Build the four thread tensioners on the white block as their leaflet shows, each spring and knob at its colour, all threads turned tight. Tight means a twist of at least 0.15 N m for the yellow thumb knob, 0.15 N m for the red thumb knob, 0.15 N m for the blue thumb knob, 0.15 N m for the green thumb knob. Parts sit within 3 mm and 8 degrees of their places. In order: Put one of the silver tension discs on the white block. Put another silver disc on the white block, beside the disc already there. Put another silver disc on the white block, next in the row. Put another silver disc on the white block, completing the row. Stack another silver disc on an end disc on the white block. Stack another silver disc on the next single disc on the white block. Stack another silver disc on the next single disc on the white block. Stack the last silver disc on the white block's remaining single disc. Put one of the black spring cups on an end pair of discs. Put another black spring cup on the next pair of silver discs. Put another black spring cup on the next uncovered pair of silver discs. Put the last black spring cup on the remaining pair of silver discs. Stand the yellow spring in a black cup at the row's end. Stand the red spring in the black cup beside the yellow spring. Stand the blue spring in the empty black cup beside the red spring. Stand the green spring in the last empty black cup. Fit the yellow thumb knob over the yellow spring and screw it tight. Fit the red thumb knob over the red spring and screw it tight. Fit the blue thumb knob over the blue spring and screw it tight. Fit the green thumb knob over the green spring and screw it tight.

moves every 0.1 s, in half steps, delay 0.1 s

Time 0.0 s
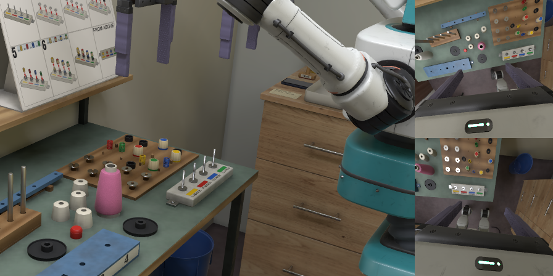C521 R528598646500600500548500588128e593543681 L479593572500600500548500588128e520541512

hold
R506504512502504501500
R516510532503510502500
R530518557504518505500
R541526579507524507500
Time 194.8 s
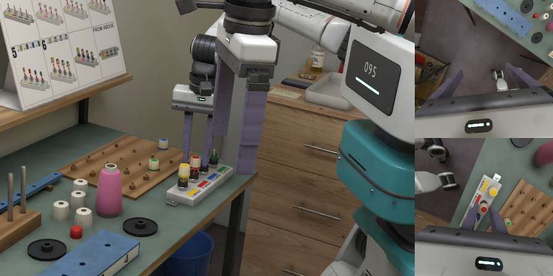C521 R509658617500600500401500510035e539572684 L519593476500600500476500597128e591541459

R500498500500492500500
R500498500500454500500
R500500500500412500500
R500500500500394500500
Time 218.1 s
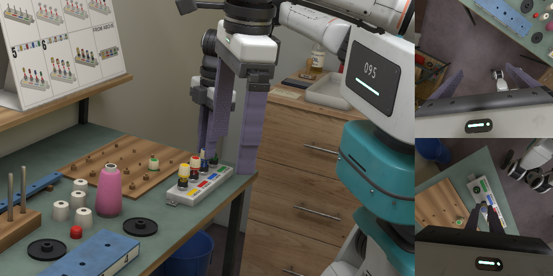C521 R515657629500600500543500410024e551577694 L519593476500600500476500597128e591541459

R498502499500606500500e498496499
R498502499500606500500
R497502500500606500500
R497502500500606500500
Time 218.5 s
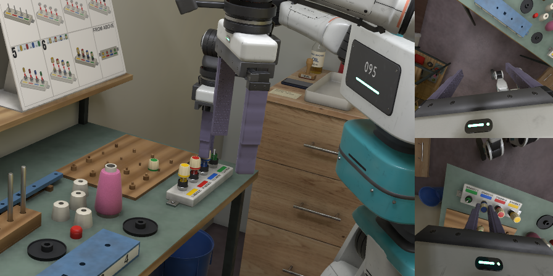C521 R515657629500600500456500410024e551577694 L519593476500600500476500597128e591541459

R497502500502606501500e498498499
R497502500502606501500
R497502500500606500500
R497502500500608500500
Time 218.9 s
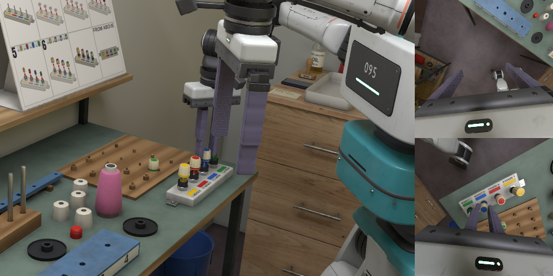C521 R515658629500600500409500460024e550577694 L519593476500600500476500597128e591541459

R497502500500600500500e500494500
R499502502500562500500
R499502502500522500500
hold
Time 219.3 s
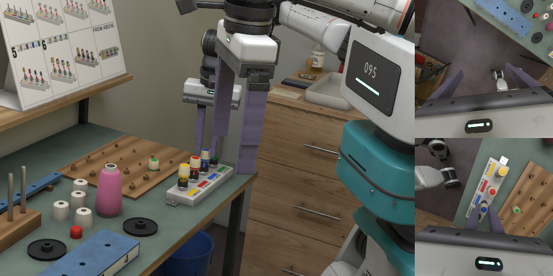C521 R515658629500600500401500516024e551577694 L519593476500600500476500597128e591541459

hold
R499502502500500500511
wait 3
R500502500
hold
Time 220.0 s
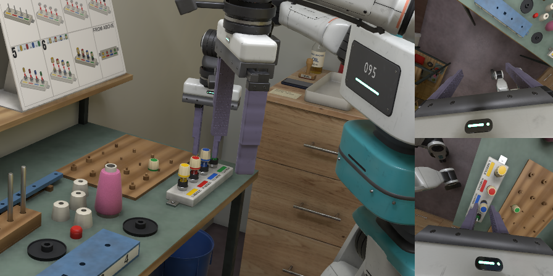C521 R515658629500600500401500517035e551577694 L519593476500600500476500597128e591541460

R501500498500474500500
R500500500500430500500
R500500500500402500500
R498500499500394500500
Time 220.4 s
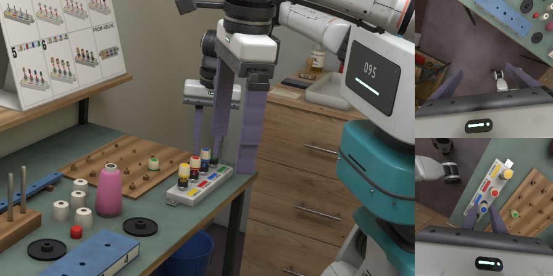C521 R515658629500600500400500493035e551577694 L519593476500600500476500597128e591541460

R500500500500392500500e500494500
R500500500500390500500
R500498500499390502500
R500500500500390500500
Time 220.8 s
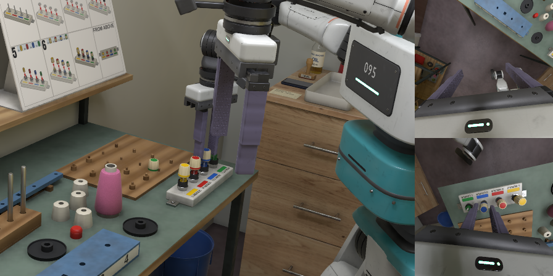C521 R515658629500600500437500423035e550577694 L519593476500600500476500597128e591541460

R500500500500392500500
R500500500500392500500e500496500
R500500500500390500500
R500500500500390500500
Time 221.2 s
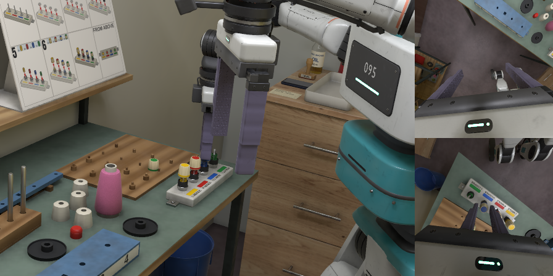C521 R515658629500600500514500401035e550577694 L519593476500600500476500597128e591541459

R500500500500392500500
R500500500500392500500e502494501
R500500500500392500500
R500498500500390500500
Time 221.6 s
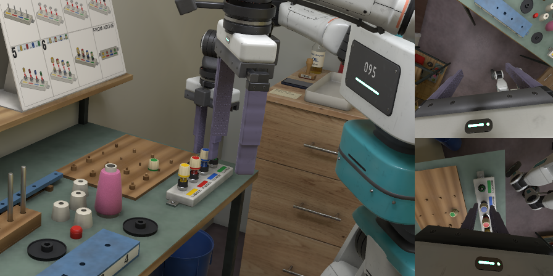C521 R515658629500600500582500443035e550577694 L519593476500600500476500597128e591541459

R500500500500390500500
R500500500500392500500
R500500500500392500500e500498500
R500500500500392500500
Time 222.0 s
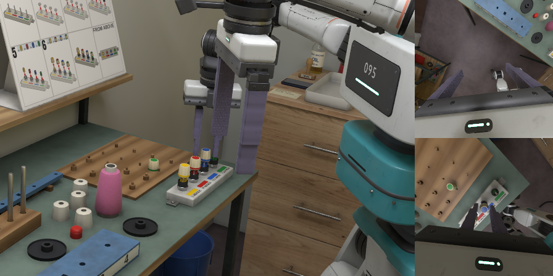C521 R515658629500600500598500521035e550578694 L519593476500600500476500597128e591541460

R500500500500392500500
R500500500501390498500
R500500500501390498500e498492499
R500500500500392500500
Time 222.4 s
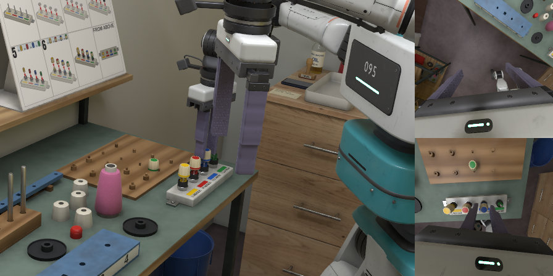C521 R515658629500600500551500586035e550578694 L519593476500600500476500597128e591541459

R500498500500392500500
R500500500500390500500
R500500500500390500500
R500500500500392500500e500496500
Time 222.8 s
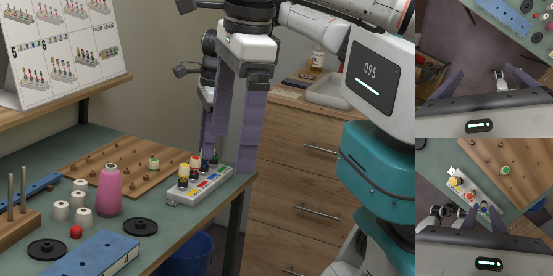C521 R515658629500600500471500596035e550577694 L519593476500600500476500597128e591541460

R500500500500416500500
R500500500500460500500
R500500500500490500500
hold
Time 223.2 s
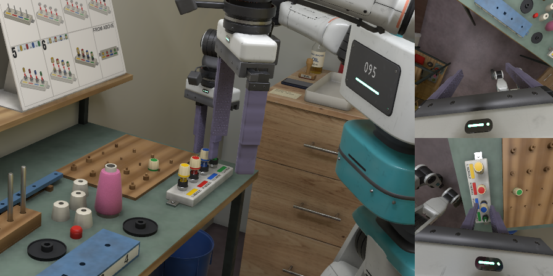C521 R515658629500600500423500564035e550577694 L519593476500600500476500597128e591541459

R500500500500500500465
hold
hold
hold
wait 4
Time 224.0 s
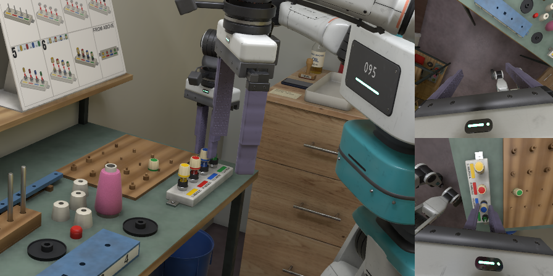C521 R515658629500600500423500564024e550577694 L519593476500600500476500597128e591541459

hold
hold
R500500500500524500500
R500500500500568500500
R500500500500600500500
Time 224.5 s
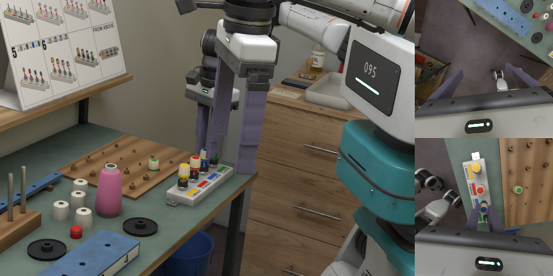C521 R515658629500600500440500580024e551577694 L519593476500600500476500597128e591541459

R500500500500608500500e498496496
R500500500500608500500
R500500500500608500500
R500500500500610500500
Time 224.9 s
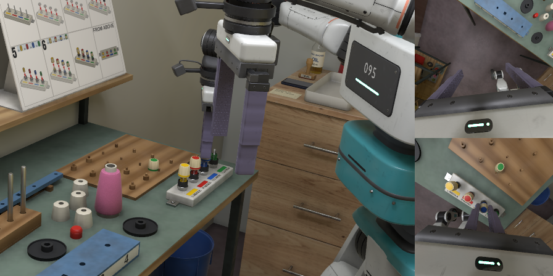C521 R515658629500600500517500599024e551577694 L519593476500600500476500597128e591541460

R500500500500610500500
R500500500500610500500e496494495
R498500499500608500500
R498500499500608500500
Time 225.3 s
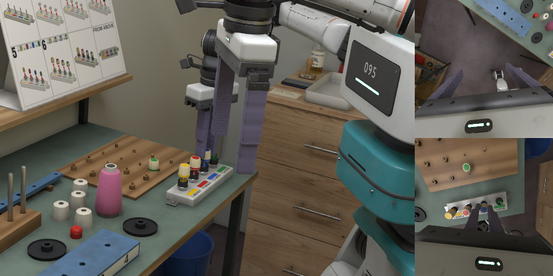C521 R515658629500600500578500563024e551577694 L519593476500600500476500597128e591541460

R498500499500610500500
R498500499500610500500
R498500499500608500500e498496499
R498500499500608500500
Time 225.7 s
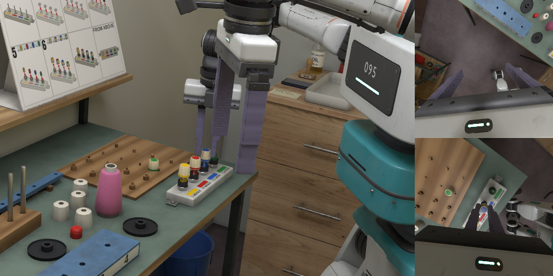C521 R515658629500600500599500486024e550578694 L519593476500600500476500597128e591541459

R498500499500610500500
R498500499500610500500
R498500499499610502500e500496497
R498500499499610502500
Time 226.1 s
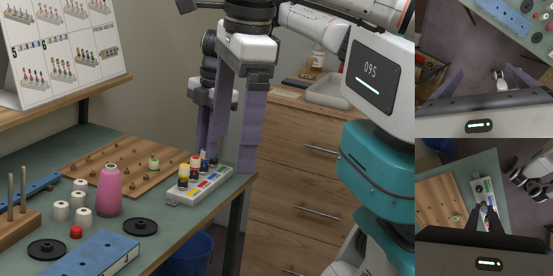C521 R515658629500600500557500418024e550578694 L519593476500600500476500597128e591541459

R498500499500608500500
R498500499500608500500
R498500499499610502500e500498497
R497500500499610502500
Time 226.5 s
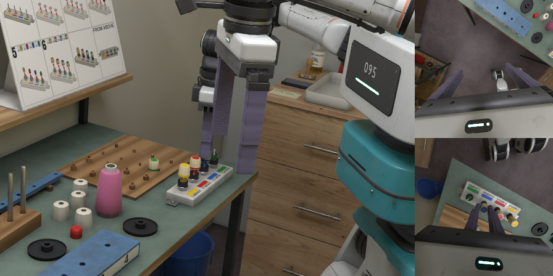C521 R515658629500600500468500405024e550577694 L519593476500600500476500597128e591541460

R497500500500608500500
R497500500500608500500
R497500500502610501500e498494499
R497500500502610501500
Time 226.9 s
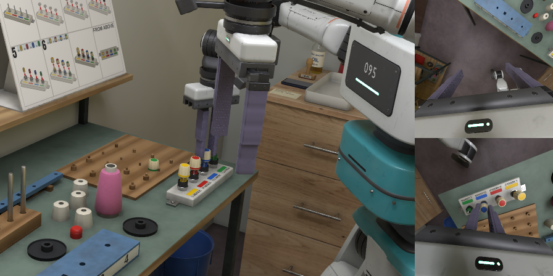C521 R515658629500600500414500449024e551578694 L519593476500600500476500597128e591541460

R497500500500608500500
R497500500500584500500
R499500502500542500500
hold
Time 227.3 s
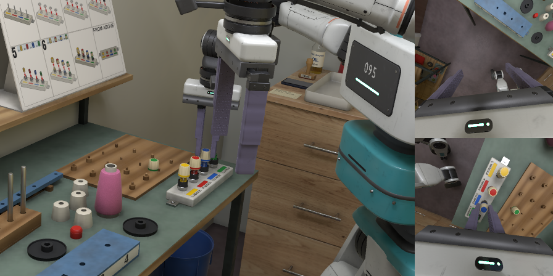C521 R515658629500600500401500515024e550577694 L519593476500600500476500597128e591541460

hold
R499500502500500500511
hold
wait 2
R500500500500492500500
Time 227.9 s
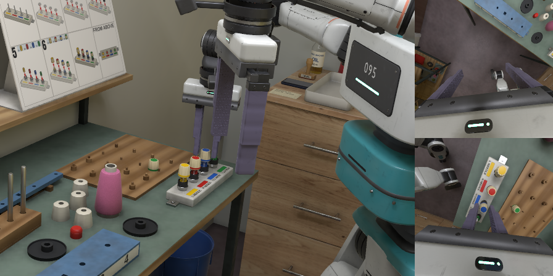C521 R515658629500600500401500517035e551577694 L519593476500600500476500597128e591541460

R501500498500454500500
R501500498500412500500e498498499
R500502500500394500500
R500502500500392500500
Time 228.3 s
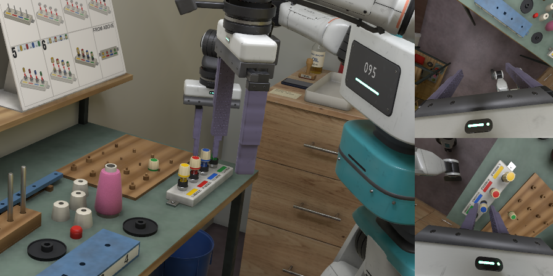C521 R515658629500600500401500483035e550577694 L519593476500600500476500597128e591541459

R500500500500392500500e500496500
R500498500500390500500
R500500500500390500500
R500500500500392500500
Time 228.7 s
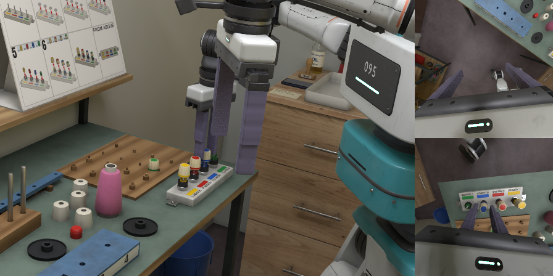C521 R515658629500600500445500416035e550577694 L519593476500600500476500597128e591541459

R500500500500392500500e500500500
R500500500500390500500
R500500500500390500500
R502500501500392500500e502496501
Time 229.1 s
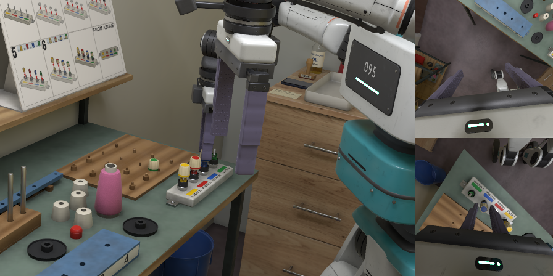C521 R515658629500600500524500403035e550577694 L519593476500600500476500597128e591541459

R500500500500392500500
R498500499500390500500
R500500500498390499500
R500500500498392499500e503498502
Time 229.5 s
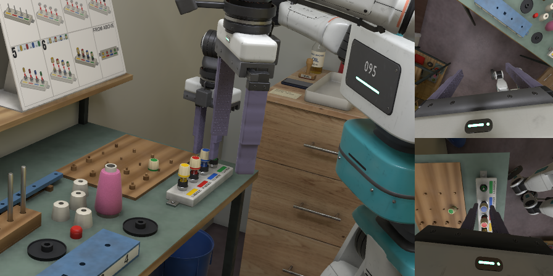C521 R515658629500600501588500452035e550577694 L519593476500600500476500597128e591541459

R500500500500392500500
R500500500500392500500
R500500500500390500500
R500500500500390500500e500496500
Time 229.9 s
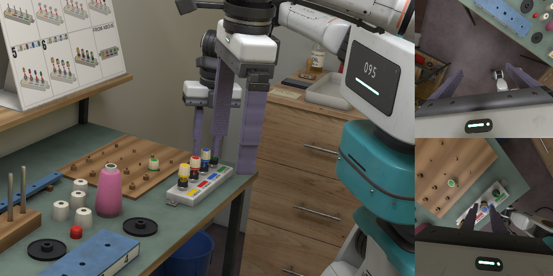C521 R515658629500600500595500531035e550577694 L519593476500600500476500597128e591541459

R500500500500392500500
R500500500500392500500
R500500500500392500500
R500500500500390500500e500498500
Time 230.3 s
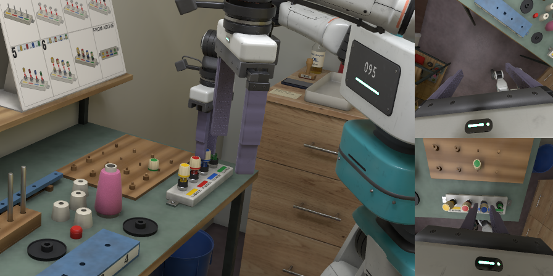C521 R515658629500600500542500591035e550577694 L519593476500600500476500597128e591541459

R500500500500390500500
R500500500500392500500
R502500501500392500500e498496496
R499500502500398500500
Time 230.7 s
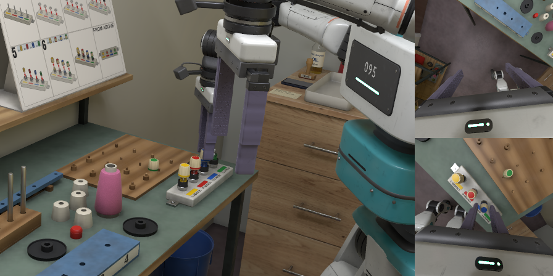C521 R515658629500600500462500592035e551578694 L519593476500600500476500597128e591541459

R500500500502436501500
R500500500502478501500
hold
R500500500500500500465
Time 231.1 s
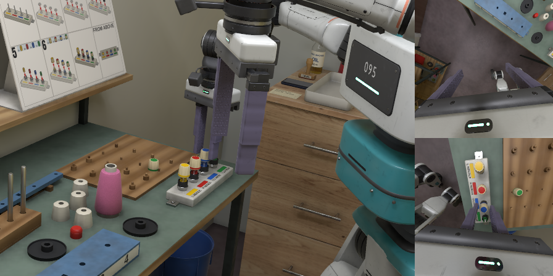C521 R515658629500600500423500563035e550577694 L519593476500600500476500597128e591541459

hold
hold
hold
R500500500500508500500
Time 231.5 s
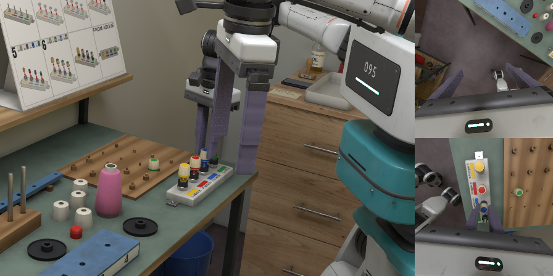C521 R515658629500600500423500563024e550577694 L519593476500600500476500597128e591541459

R500500500500546500500
R500500500500588500500
R500500500500606500500
R500500500500608500500e500496500
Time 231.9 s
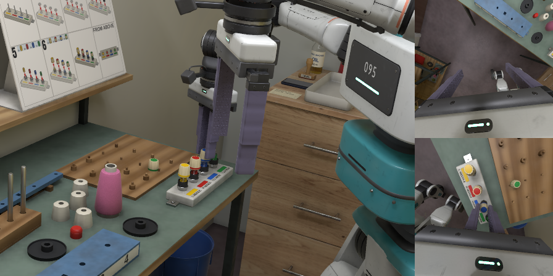C521 R515658629500600500448500586024e550578694 L519593476500600500476500597128e591541459

R500500500500608500500
R500500500500610500500
R500500500500610500500
R500500500500608500500e502494501
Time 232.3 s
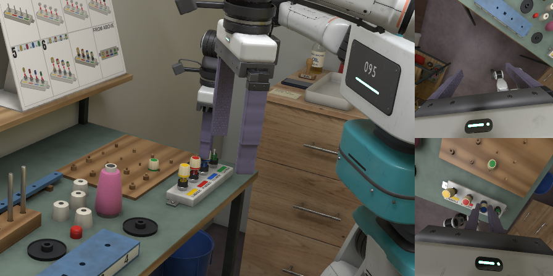C521 R515658629500600500537500593024e550578694 L519593476500600500476500597128e591541459

R498500499500608500500
R498500499500610500500
R498500499500610500500
R498500499500608500500
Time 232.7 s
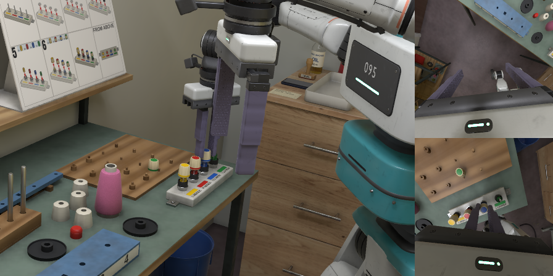C521 R515658629500600500593500536024e550577694 L519593476500600500476500597128e591541459

R498500499500608500500e500496500
R498500499500610500500
R498500499500610500500
R498500499500610500500
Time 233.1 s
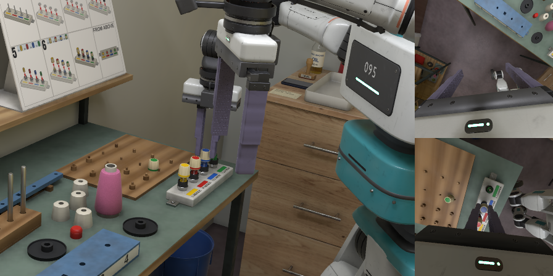C521 R515658629500600500594500466024e550577694 L519593476500600500476500597128e591541459

R498500499499608502500e500496497
R498500499500608503500
R498500499502610501500
R498500499500610500500
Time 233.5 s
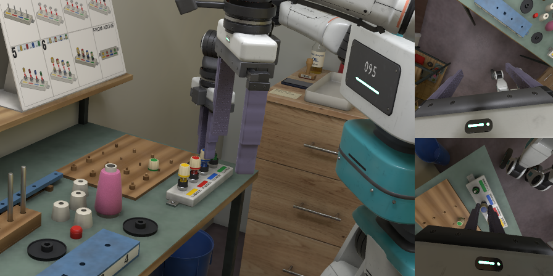C521 R515658629500600500539500408024e550577694 L519593476500600500476500597128e591541459

R498500499500608500500
R497500500500608500500e498496496
R497500500500610500500
R497500500502610501500
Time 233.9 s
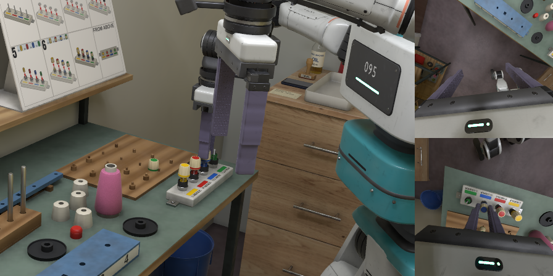C521 R515658629500600500450500413024e551577694 L519593476500600500476500597128e591541459

R497502500502608501500
R497502500500608500500e500494500
R497502500500610500500
R497502500500602500500
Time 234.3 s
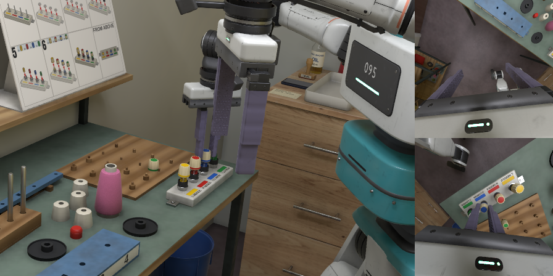C521 R515658629500600500405500468024e550577694 L519593476500600500476500597128e591541460

R499502502500564500500
hold
R499500502500504500500
hold
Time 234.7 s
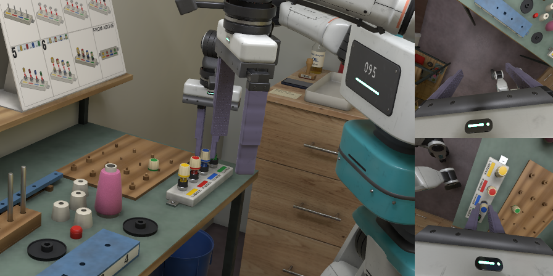C521 R515658629500600500401500517024e551577694 L519593476500600500476500597128e591541459

hold
R498500499500500500511
hold
hold
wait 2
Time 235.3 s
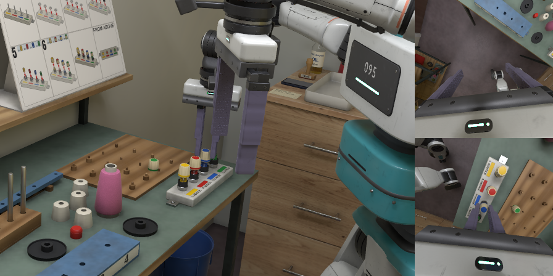C521 R515658629500600500401500517034e550577694 L519593476500600500476500597128e591541459

R502502501
R502502501500492500500
R500500500500454500500
R500500500500412500500
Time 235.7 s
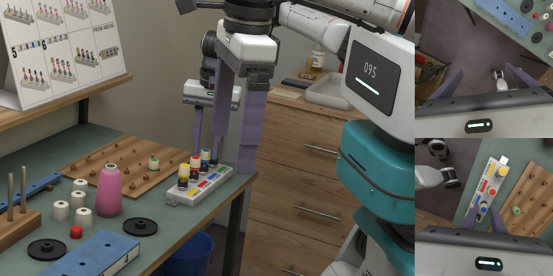C521 R515658629500600500401500510035e551577694 L519593476500600500476500597128e591541459

R500500500500394500500
R500500500500392500500e500492500
R500500500502392501500
R500500500502390501500
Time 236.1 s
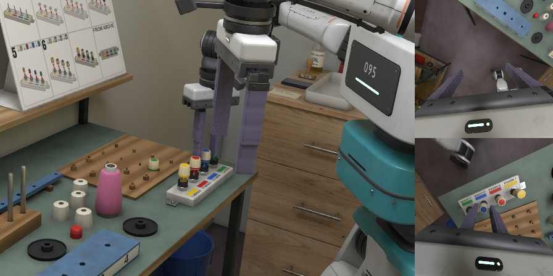C521 R515658629500600500422500437035e550577694 L519593476500600500476500597128e591541459

R502500501500390500500
R500500500500392500500
R500500500500392500500
R500500500500390500500e502494501
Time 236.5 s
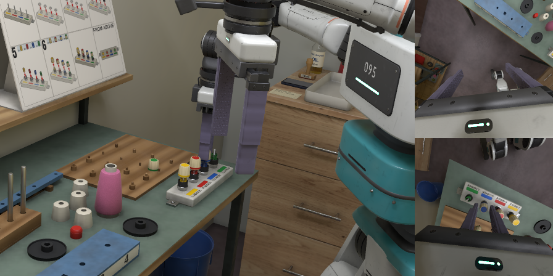C521 R515658629500600500504500400035e550578694 L519593476500600500476500597128e591541459

R500500500500392500500
R500500500500392500500
R500500500500390500500
R500500500500390500500
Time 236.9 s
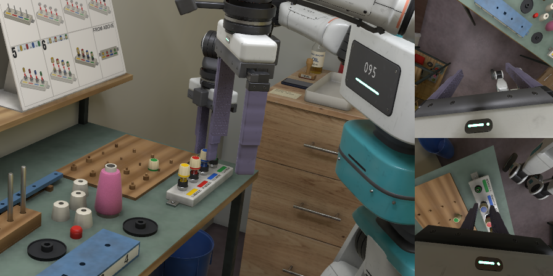C521 R515658629500600500569500427035e550577694 L519593476500600500476500597128e591541459

R500500500500392500500e498496496
R500500500500392500500
R500500500500392500500
R500500500501390498500
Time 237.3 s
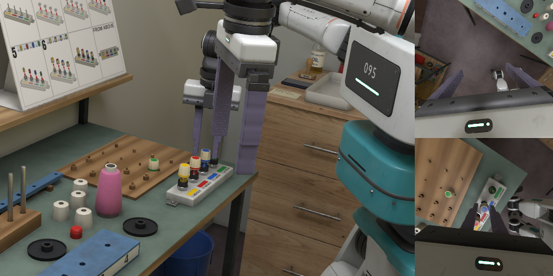C521 R515658629500600500600500501035e550577694 L519593476500600500476500597128e591541460

R500500500500390500500e500498500
R500500500500392500500
R500500500500392500500
R500500500500392500500
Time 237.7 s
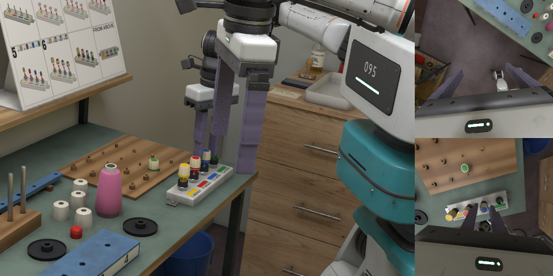C521 R515658629500600500567500574035e550577694 L519593476500600500476500597128e591541459

R499500502500392500500e498494496
R500500500500390500500
R500500500500390500500
R500500500500392500500
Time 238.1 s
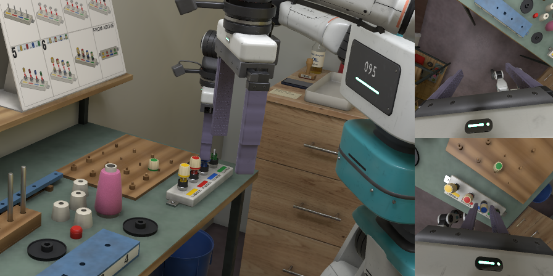C521 R515658629500600500481500598035e551577694 L519593476500600500476500597128e591541459

R500500500500392500500
R500500500502398501500e498498499
R500500500502436501500
R500500500500478500500
